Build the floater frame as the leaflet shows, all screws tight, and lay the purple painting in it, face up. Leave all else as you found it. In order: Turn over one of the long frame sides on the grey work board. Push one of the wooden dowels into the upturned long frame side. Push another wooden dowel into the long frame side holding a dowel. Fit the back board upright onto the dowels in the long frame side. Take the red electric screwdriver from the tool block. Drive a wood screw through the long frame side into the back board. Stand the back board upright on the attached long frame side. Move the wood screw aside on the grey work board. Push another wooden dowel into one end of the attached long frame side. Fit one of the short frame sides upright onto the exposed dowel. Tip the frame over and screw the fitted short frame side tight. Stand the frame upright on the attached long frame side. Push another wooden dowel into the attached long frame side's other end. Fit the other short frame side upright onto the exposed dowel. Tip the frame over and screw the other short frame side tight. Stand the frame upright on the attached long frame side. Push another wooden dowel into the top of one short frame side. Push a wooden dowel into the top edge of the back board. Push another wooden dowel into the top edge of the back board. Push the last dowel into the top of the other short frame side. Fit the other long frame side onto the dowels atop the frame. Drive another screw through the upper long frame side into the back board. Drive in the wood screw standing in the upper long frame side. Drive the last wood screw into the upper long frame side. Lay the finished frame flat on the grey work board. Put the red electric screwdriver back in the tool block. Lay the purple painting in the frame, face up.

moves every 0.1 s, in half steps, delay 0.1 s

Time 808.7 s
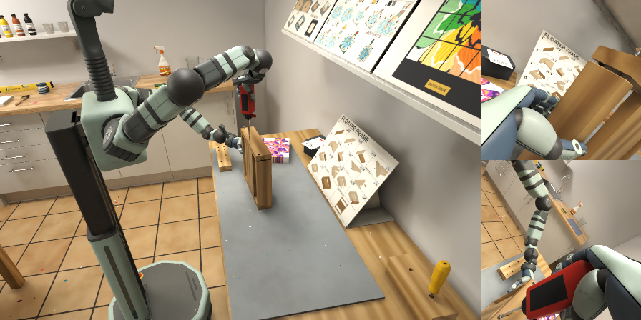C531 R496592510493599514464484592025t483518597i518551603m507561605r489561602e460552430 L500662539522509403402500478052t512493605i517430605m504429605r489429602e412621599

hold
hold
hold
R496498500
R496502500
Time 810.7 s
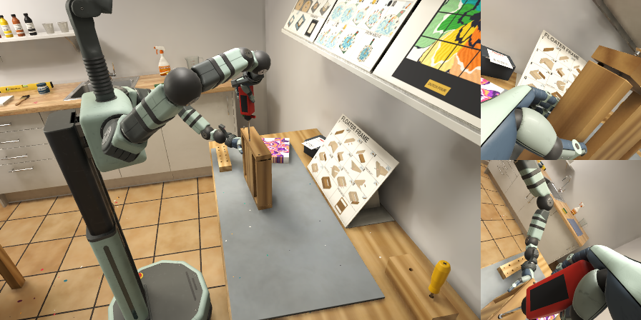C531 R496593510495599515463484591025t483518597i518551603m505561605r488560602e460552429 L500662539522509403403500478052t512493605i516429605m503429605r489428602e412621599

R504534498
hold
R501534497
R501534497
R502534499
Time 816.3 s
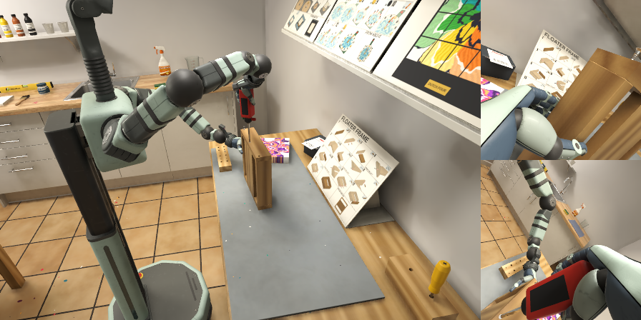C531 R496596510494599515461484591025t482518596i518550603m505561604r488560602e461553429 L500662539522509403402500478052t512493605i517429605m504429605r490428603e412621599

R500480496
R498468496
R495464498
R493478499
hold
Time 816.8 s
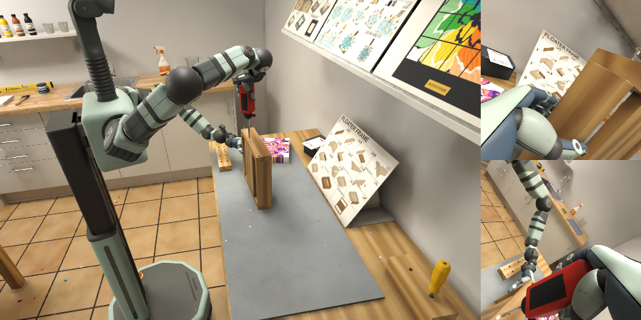C531 R496591510493599514464484592027t485517597i518552604m505561605r488560602e459551430 L500662539522509403402500478052t512493605i517430605m504429605r490429603e412621599

Rt530548479i499478489
hold
hold
hold
R493494520
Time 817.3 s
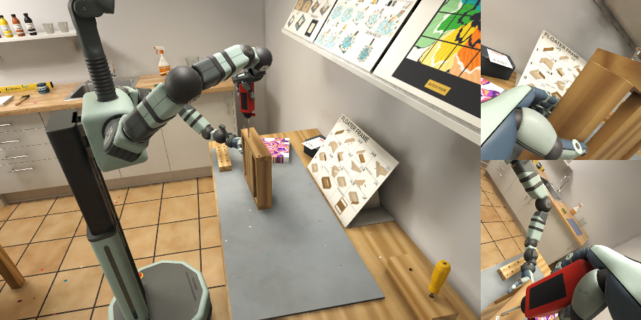C531 R496591510493599514464484592027t485518597i519551604m505562605r488560602e459551430 L500662539522509403402500478052t512493605i517430605m504429605r490429603e412621599

R489488542502500499500
R484486563
R482484571502502499500
R482482576504502498500t528548479
R482482576
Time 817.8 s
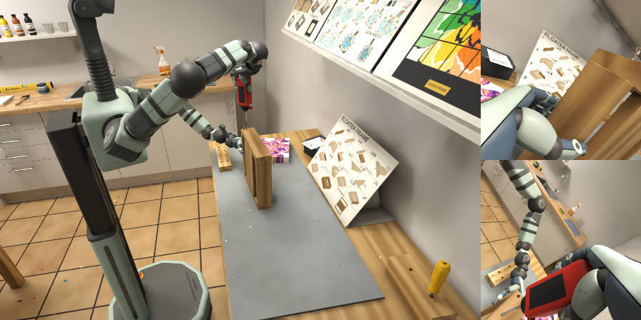C531 R494588524493599515465483592027t485518597i519551604m505562605r488560602e461550437 L500662539522509403402500478052t512493605i517430605m504429605r490429603e412621599

R483486570
R485492560502500499500
R489500535
R494506510
hold
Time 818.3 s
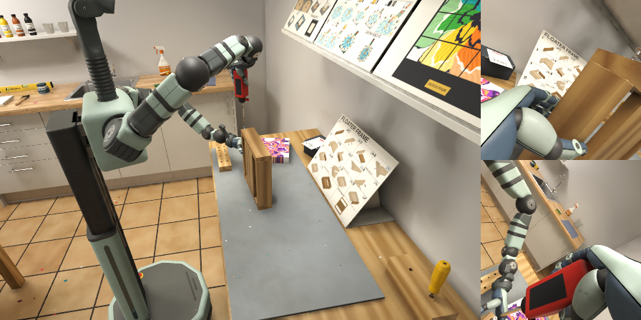C531 R492587539493598516464483592026t484518597i519551604m505561605r488560602e462550450 L500662540522508403402500478052t512493605i517430605m504429605r490429603e412621599

hold
R496498497501500497500
hold
Rt528547480
hold
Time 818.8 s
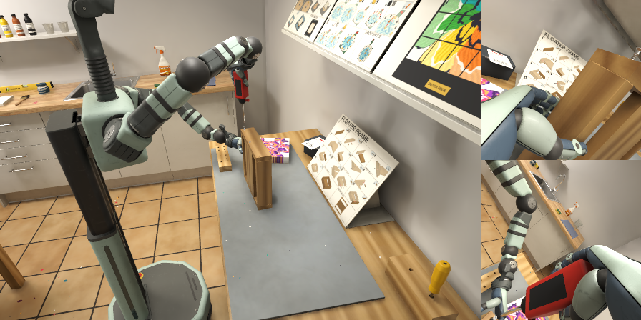C531 R491587539494598517464482592026t484518597i519551604m505561605r488560602e462550450 L500662539522509403402500478052t512493605i517430605m504429605r490429603e412621599

R496498497500500500500
R497502499498500501500
R498506501496500502500
R498508501
R497506499498500501500
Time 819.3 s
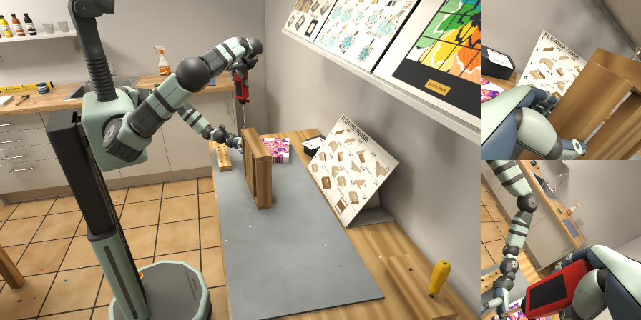C531 R492588539493599515464484592026t484518597i519551604m505561605r488560602e463551450 L500662539522509403402500478052t512493605i517430605m504429605r490429603e412621599

R496506497
R496504497
R496502497
Rt527547480r503491498
hold
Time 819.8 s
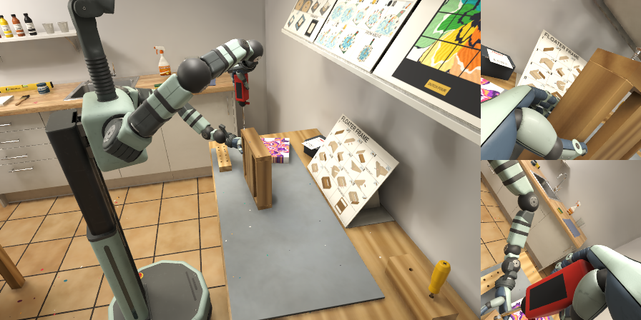C531 R492590539493599515464484592026t484518597i519551604m505561605r488560602e463551451 L500662539522509403402500478052t512493605i517430605m504429605r490429603e412621599

hold
hold
hold
R497500499
R499504498499500498500
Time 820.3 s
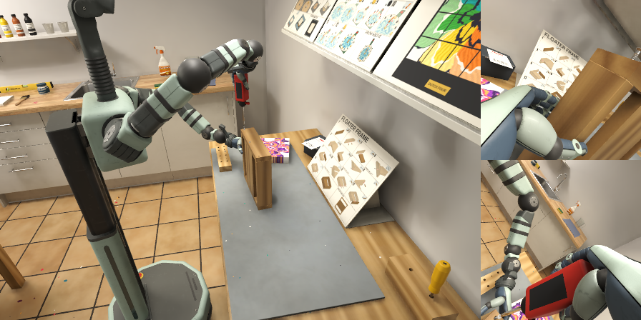C531 R492590539493599515464484592026t484518597i519551603m505561605r488560602e463551451 L500662540522509403402500478052t512493605i517430605m504429605r490429603e412621599

R498506496
R498506496
R496506497
R496508497
hold
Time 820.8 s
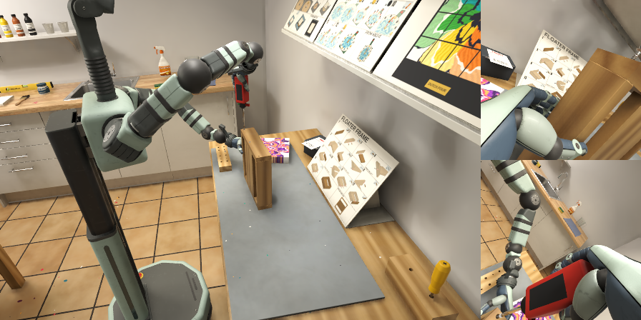C531 R492592539493599514464484592026t484518597i519551603m505561605r488560602e463552451 L500662539522509403402500478052t512493605i517430605m504429605r490429603e412621599

R499504498
R499506498t526547480m499483494
hold
R497508499
hold
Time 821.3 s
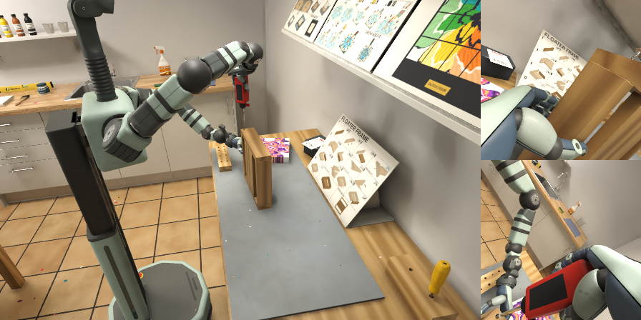C531 R492592539493599515464484592025t484518597i519551603m506561605r489560602e463552450 L500662539522509403402500478052t512493605i517430605m504429605r490429603e412621599

Lm500512498r501506499
hold
hold
hold
hold
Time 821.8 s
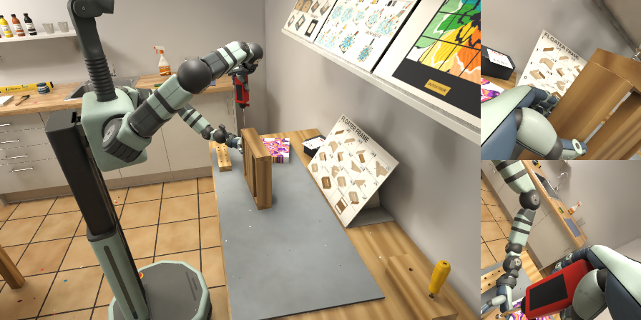C531 R492592539493599515464484592025t483518597i519550603m506561605r489560602e463552451 L500662539522509403402500478052t512493605i517430605m503429605r490429602e412621599

R499510498
R499514498
R498520496
R498526496
R499530498
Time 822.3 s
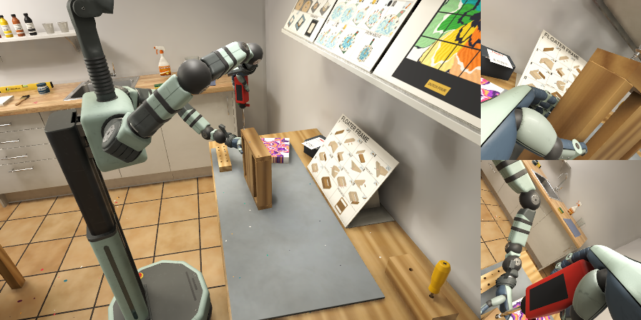C531 R492593539494599515464484592025t483518597i519550603m506561605r489560602e464552450 L500662539522509403402500478052t512493605i517429605m503429605r490428602e412621599

R502532499t533547479i498480490r501491498
R502534499
R501534497
R499536498
hold
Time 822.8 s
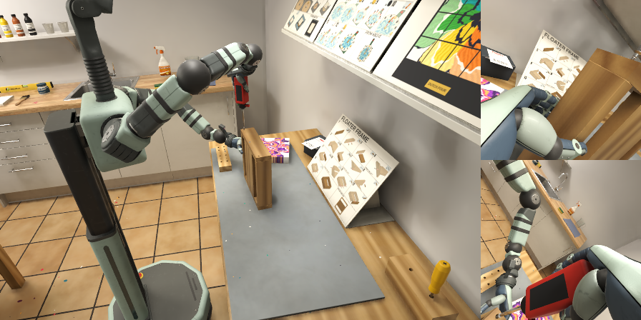C531 R491593539494599516464484592026t484518597i517551603m506561605r488560602e464552450 L500662539522509403402500478052t512493605i517429605m503429605r490428602e412621599

R502536499
hold
R502536499
R502536499
R501536497
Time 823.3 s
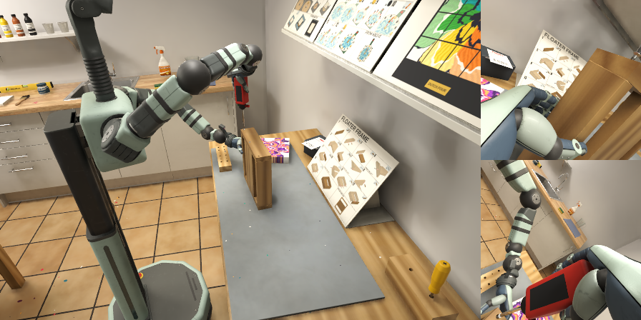C531 R491594539494599516463484592026t483518597i517551603m506561605r488560602e464552450 L500662539522509403402500478052t512493605i517429605m503429605r490428602e412621599

hold
R504536498
R504536498
R502536499
R502536499
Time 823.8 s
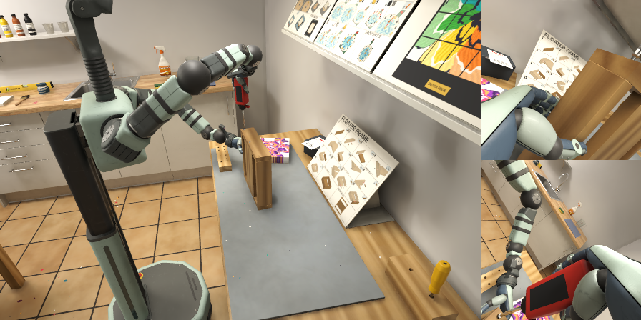C531 R491594539494599516463484591026t483518597i517551603m506561605r488560602e464552450 L500662539522509403402500478052t512493605i517429605m503429605r490428602e412621599

R502538499
hold
hold
R504536498
R504536498
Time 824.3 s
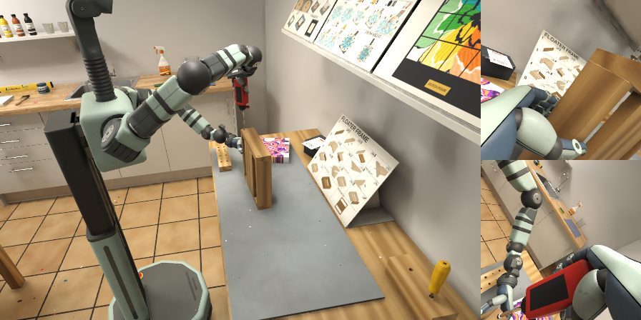C531 R491595539495599515463484591026t483518597i517551603m506561605r488560602e464552450 L500662539522509403402500478052t512493605i517429605m503429605r490428602e412621599

hold
hold
hold
hold
hold
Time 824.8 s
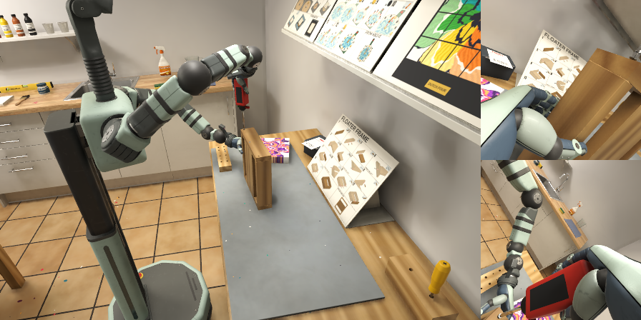C531 R491595539494599515463484591026t483518597i517551603m506561605r488560602e464553450 L500662539522509403402500478052t512493605i517429605m503429605r490428602e412621599

R501534497
R501536497
R504536498
R504536498
Lm500513498r499506500
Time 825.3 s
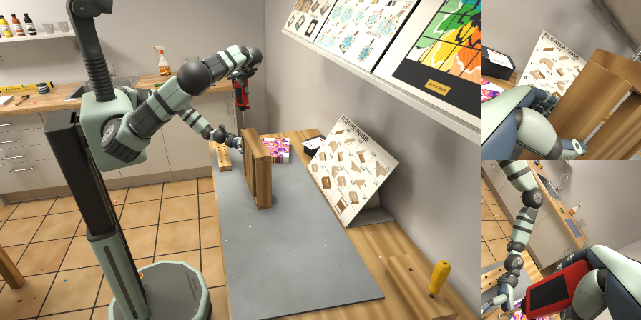C531 R491595539494599516463484591026t483518596i517551603m506561605r488560602e464553450 L500662539522509403402500478052t512493605i517429605m503428605r490428602e412621599

R504536498
R504538498
hold
hold
R504538498
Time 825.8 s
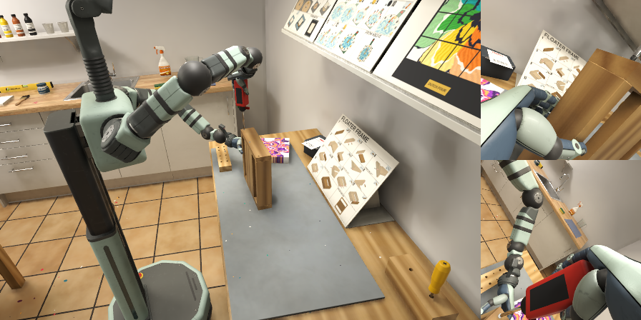C531 R491596539494599516463484591026t483518596i517551603m506561605r488560602e464553450 L500662539522509403402500478052t512493605i517429605m503428605r489428602e412621599

hold
hold
hold
hold
hold
R504538498
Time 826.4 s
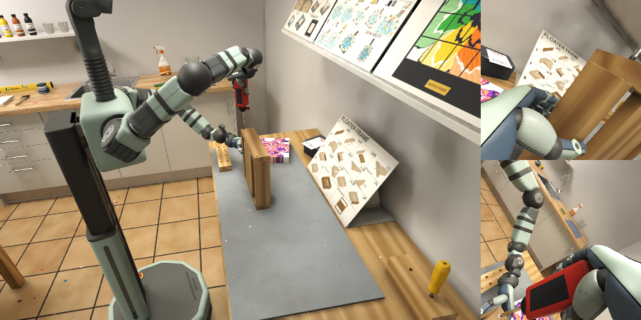C531 R491596539494599516462483591025t483518596i517551603m506561605r488560602e465553450 L500662539522509403402500478052t512493605i517429605m503428605r489428602e412621599

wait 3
R504540498
hold
hold
R504538498
hold
hold
R504534498
R504528498
R504522498
R504512498
R501496497
R501482497
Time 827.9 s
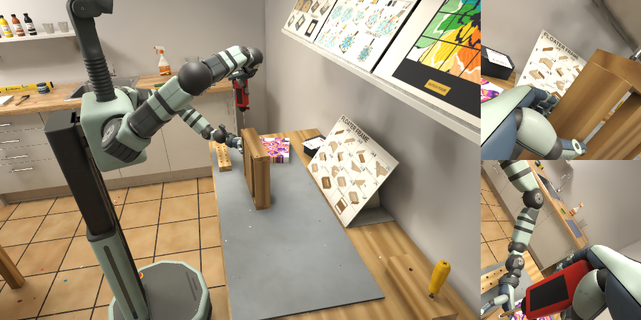C531 R491596539494599515462484591025t483518596i517551603m506561605r488560602e464553450 L500662539521508403402500478052t512493605i517429605m503428605r489428602e412621599

R499470498
R496466497
R494478497
R495490498
Rt530548479i500478488
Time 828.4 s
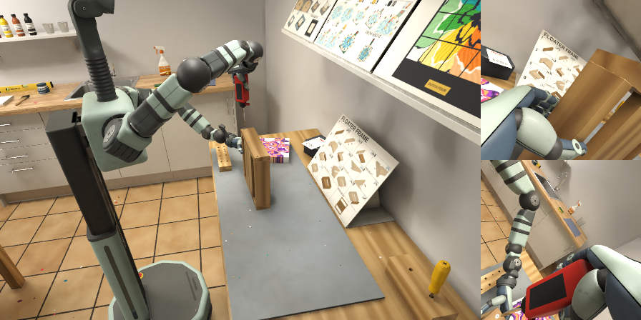C531 R492591539493599514464484592027t485517597i517552604m505561605r487560602e463551451 L500662539522509403402500478052t512493605i517429605m503429606r489428603e412621599

hold
hold
hold
R498498496
hold
hold
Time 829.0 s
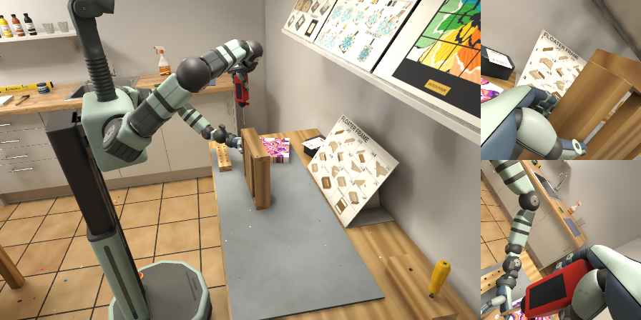C531 R492591539493599514464484592027t485518597i518552603m505561605r488560602e463551451 L500662539522508403402500478052t512493605i517429605m503429606r489428603e412621599

hold
Lt501479497i500513499m501507499r501503500
L496498502t500501500i500501500m500501500r500501500
Rt529548479i498479489 Li500499500m500499500r500499500
hold
R495498498 Lt500499500i500499500m500499500r500498500
Lt500499500i500499500m500498500r500498500
Lt501503500i500495500m500495500r500495500
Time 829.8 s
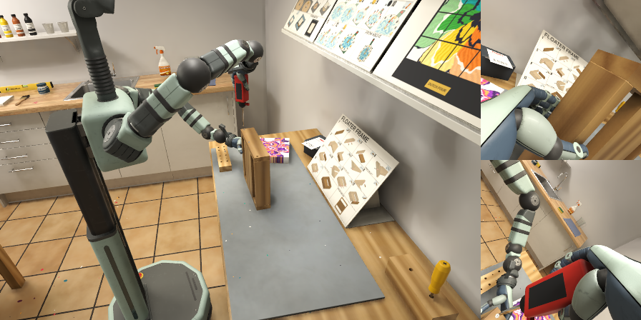C531 R492591538493599514464484592026t485518598i521551603m506562605r488559602e463551450 L500662540522508403402500478056t512496604i517427605m503427606r489427603e412620599

Rt527547480r502492498 Lt501508500i500491500m500492500r500492500
Lt501509500i501489500m500490500r500490500
Lm500492500r500491500
Lt500502500i501497500m501496500r500496499
Li500501500m501500499r500500499
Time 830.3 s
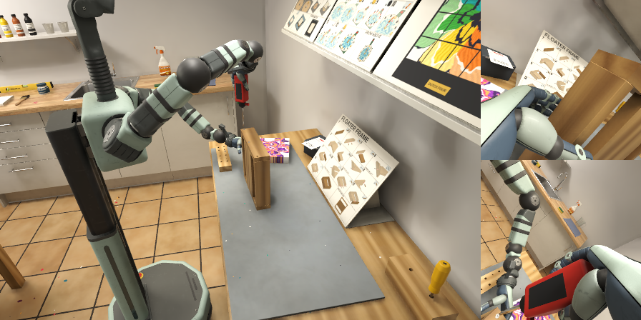C531 R492591539493599514464484592026t485518598i521551603m506561605r488559602e463551450 L500662540522508403402500478076t513505604i517416605m503417606r489416603e412620599

Lt500499500i500502500m500502499
L498500496r500502500
hold
hold
hold
L491496521
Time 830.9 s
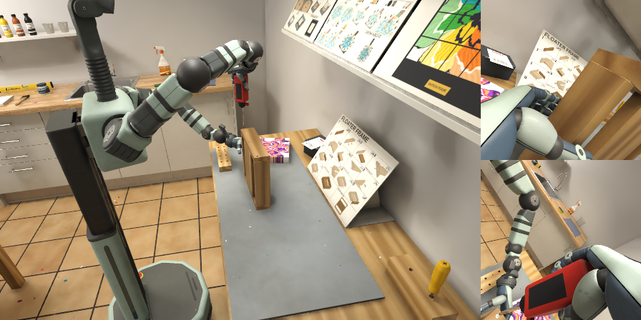C531 R492591538493599514464484592026t485518598i521551603m506561605r488559602e463551450 L500662540522508403402500478074t513504604i518417605m503417605r489417602e412621599

L484492545502500499500
L472482563509502500500
L461474567519502501500
L453466564529504503500
R492496498t526547479i496479489r502491498 L448462560533506503500
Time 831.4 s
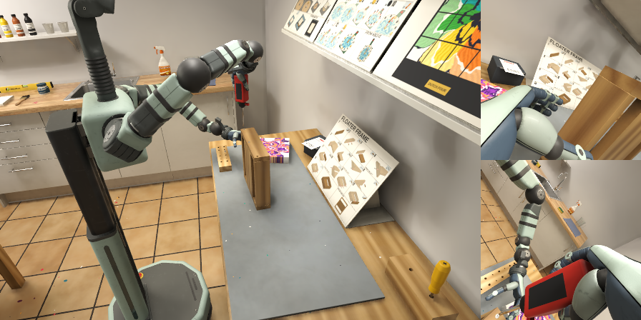C531 R492591539493599514464484592026t485518598i521551603m506561605r488559602e463551450 L494659553521518404402501479074t513504604i518417605m503417605r489417602e407614606

R471496493500502500500 L446458556536506503500
R447500494500506500500 L445460554536506503500
R434518513502508499500 L445458554536506503500
R437536534502510499500 L444460553537506505500
R452554555500510500500 L446460556537506505500
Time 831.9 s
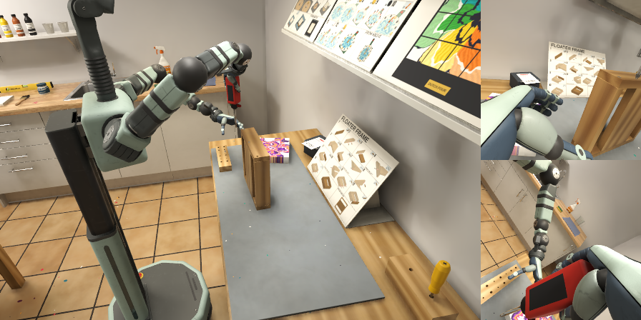C531 R481594541494599515468484593026t484518597i518551603m506561605r488560602e461549446 L480650569516548414401505484074t513504604i518417605m503417605r489417602e393591616

R470562566500510500500 L449462557536508503500e442440506
R477566571500508500500 L451464556536508503500e442446502
R477564571502508499500 L449462553537506505500e442448497
R473564569502510499500 L448460551537506505500e443448492
R474562566502510499500 L445460550538506502500
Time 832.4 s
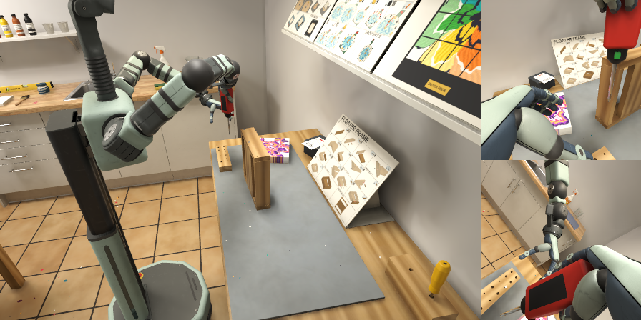C531 R474611559495599515476484596026t484518597i518551603m506561605r488560602e464554458 L467641585510574433401505491074t513504604i518417605m503417605r489417602e376575618

R474564566501510497500 L445460550538506502500
R476564570501510497500 L446460552537506505500
R476564570500510500500 L449462553537506505500
R478564569500508500500e494554574 L451464552537506505500
R481556558502508499500e493552563 L452466546534506504500
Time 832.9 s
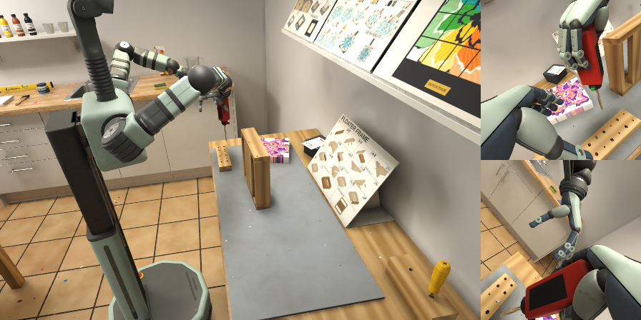C531 R468629578496599515485485598026t484518597i518551603m506561605r488560602e464563477 L453632600505592460400504498074t513504604i518417605m503417605r489417602e361563614

R484546545502508499500 L457468539530506504500e467486489
R487538534 L463470536529506503500e457546517
R490526519 L460468540530506502500e457586534
R496516505 L454470545531504504500e468582529
R499510498t526547480i499479490m499484494 L457472539527502504500e483554516
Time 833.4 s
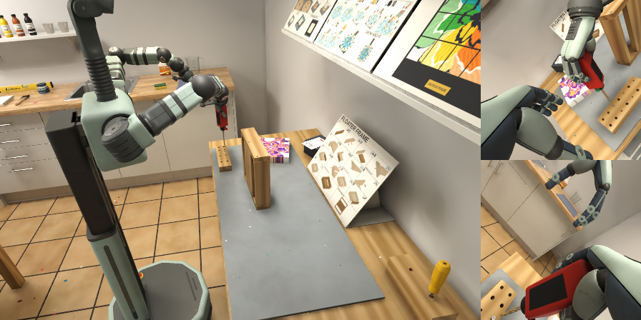C531 R465640588497599516489484598026t484518597i518551603m506561605r488560602e462573489 L442625613502599487400502503074t513504604i518417605m503417605r489417602e349568615

R499508494 L467478527522502504500e492528507
R501502493 L482486512e499512503
L492492502505502502500
hold
L499498498
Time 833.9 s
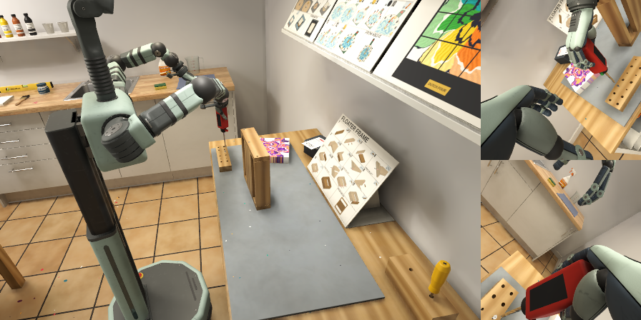C531 R465642588497599516489484598026t483518596i517551604m506561605r488560602e463574489 L436621619500600500400500505074t513504604i518417605m503417605r489417602e346577617

hold
hold
R499494494 L499498494
R499492494 L501498493
hold
hold
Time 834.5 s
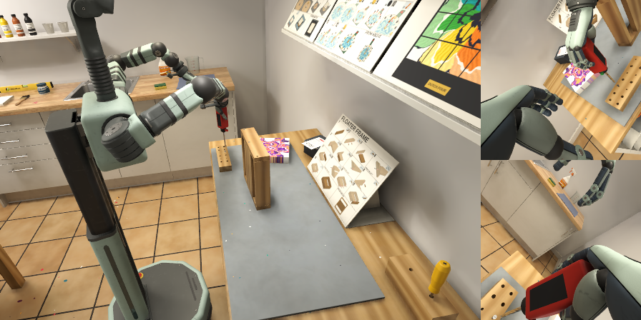C531 R465641588497599516489484598026t483518597i517552604m506561605r488560602e463574489 L437621619499600500400499505074t513504604i518417605m503417605r489417602e346576617

hold
R498500496
R495506496500502500500
R495510496
R495510496
R496508497
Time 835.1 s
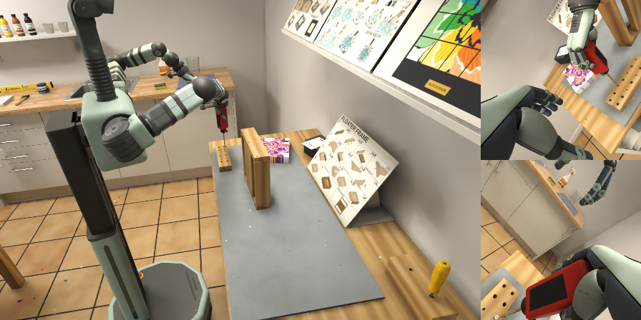C531 R465643588497599516490484598026t483518597i517552604m506561605r488560602e463575489 L437622619499600500400499505074t513504604i518417605m503417605r489417602e347576617

R496508497
R498506496
hold
R498498496
hold
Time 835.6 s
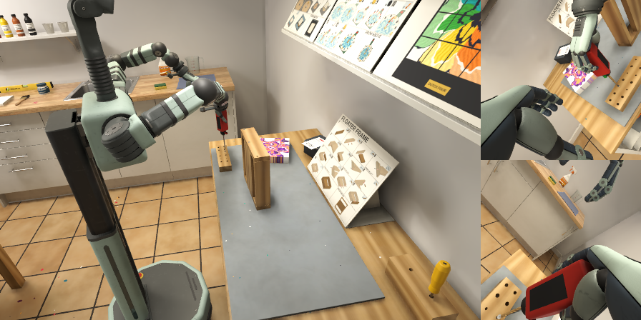C531 R465645588497599516490484598026t483518597i517552604m506561605r488560602e463576490 L437622619499600500400499505074t513504604i518417605m503417605r489417602e347576617

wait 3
R497498495
R497504495
R497506495
R497506495
R498506496
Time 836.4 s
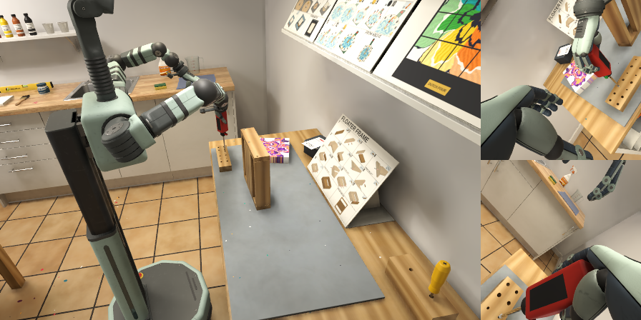C531 R464647588497599516490484598026t483518597i517552604m506561605r488560602e463577490 L437622619499600500400499505074t513504604i518417605m503417605r489417602e347576617

R498508496
R498506496
R498506496
hold
R498508496
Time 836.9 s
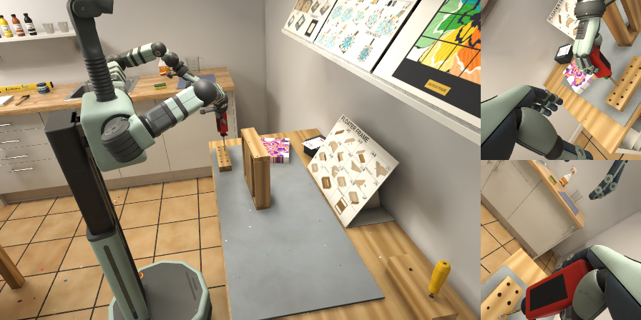C531 R464648588498599516490484598026t483518597i517551604m506561605r488560602e463577490 L437621619500600500400500505074t513504604i518417605m503417605r489417602e347576617

hold
hold
hold
hold
hold
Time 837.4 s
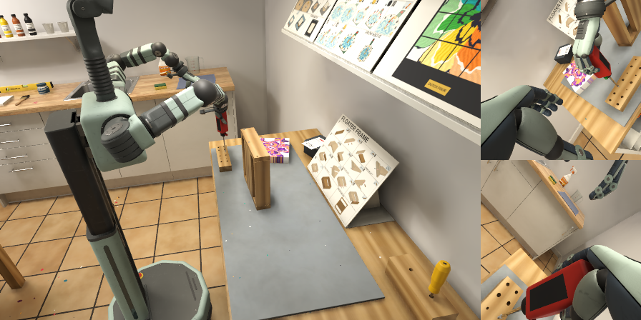C531 R464648588498599516489484598026t483518597i517551604m506561605r488560602e463577490 L437621619500600500400500505074t513504604i518417605m503417605r489417602e347576617

hold
hold
hold
R497506495
R497500495
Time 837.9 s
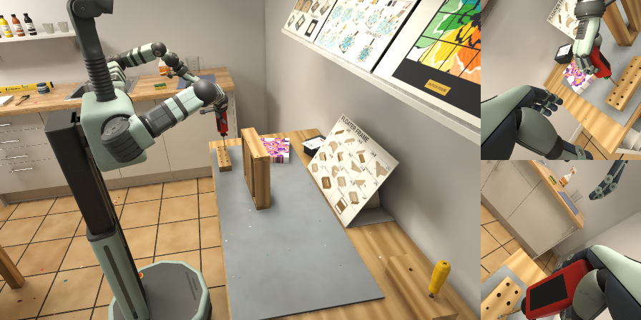C531 R464648588498599516489484598026t483518597i517551604m506561605r488560602e463577490 L437621619499600500400500505074t513504604i518417605m503417605r489417602e347576617

R499488494
R498474496
R498456496t526546481m498485495r503490497
R497450495
R497456495
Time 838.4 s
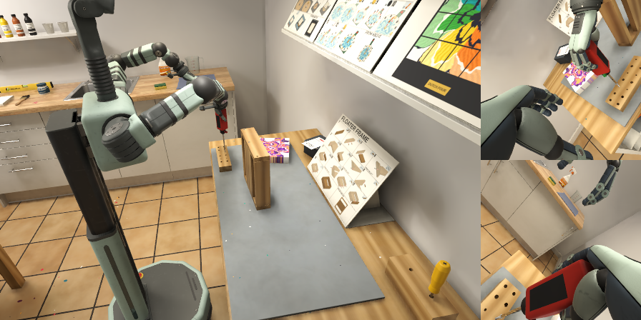C531 R464642588497599516490484598026t483518597i517552604m506561605r488560602e463575490 L437622619499600500400499505074t513504604i518417605m503417605r489417602e347576617

R498466496
hold
R501490497
hold
R498496496
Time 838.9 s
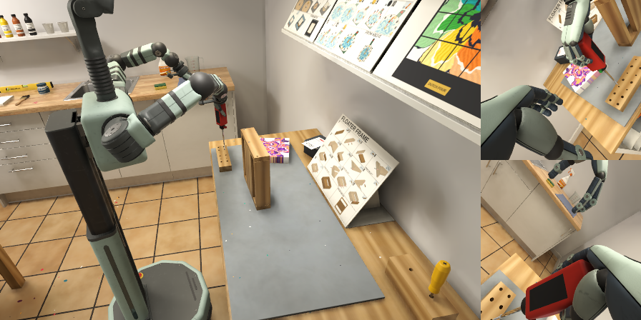C531 R464637588497599516490484598026t483518597i517551604m506561605r489560602e462571489 L437622619499600500400499505074t513504604i518417605m503417605r489417602e347576617

R498494492
R504482473500498500500
R513466448500496500500
R520450423500494500500
R523442408500494500500
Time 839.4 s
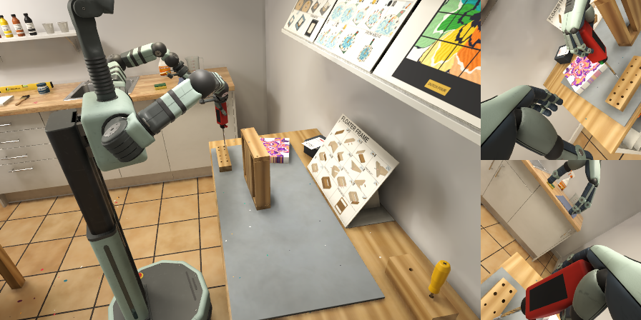C531 R466633581497599515488484598026t483518597i517552604m506561605r489560602e463568484 L437622619500600500400500505074t513504604i518417605m503417605r489417602e347576617

R526440404500494500500
R524440405500492500500e514472413
R525440407500492500500e510476413
R525440407500492500500
R526438404498492501500
